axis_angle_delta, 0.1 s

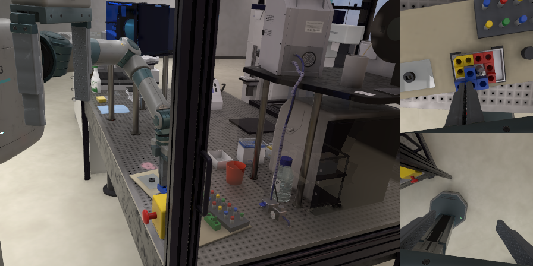R 358 -219 1446, 0 0 -100, 0 -100 0, 128. L 360 491 946, 1 0 -100, 67 -74 0, 3. Base. Camera 623 -692 1597, -11 93 -34, 99 14 7

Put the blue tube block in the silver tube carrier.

right position: 0.1 0.0 0.0; rotation: 0.19 0.98 -0.10 0.1
left position: 0.1 0.0 -0.2; gripper: 0.0
base: 0.0 0.0 0.0
